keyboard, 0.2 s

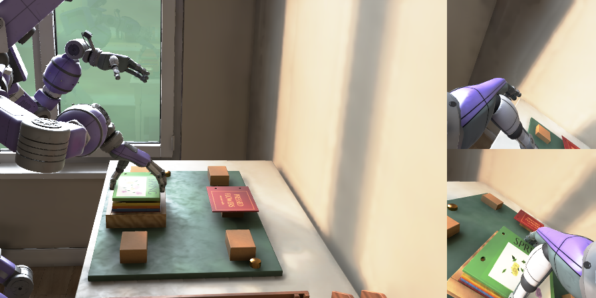R -209 536 1282, 3 100 5, 99 -3 13, 96, tips 15 -20 119, 21 113 120, 4 112 121, -13 113 119. L -300 315 1740, 62 45 -65, -72 0 -69, 96, tips 15 12 123, 21 -106 124, 4 -106 125, -13 -107 122. Base. Camera 625, 1 31 95, 100 -5 0

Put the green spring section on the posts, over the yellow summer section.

-
